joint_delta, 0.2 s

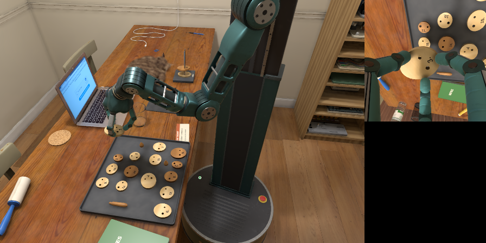R joints 51 17 113 -34 -94 -131, 311 -380 202, 13 -17 -98, 35 93 -11, 47, tips 0 -34 153, 23 13 153, -30 17 152. Torso joints 707. Base. Camera 832 117 827, -68 -31 -67, -40 92 -2

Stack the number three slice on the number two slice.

R571516515490443470485t500510497i488493495m511494496 B500500500
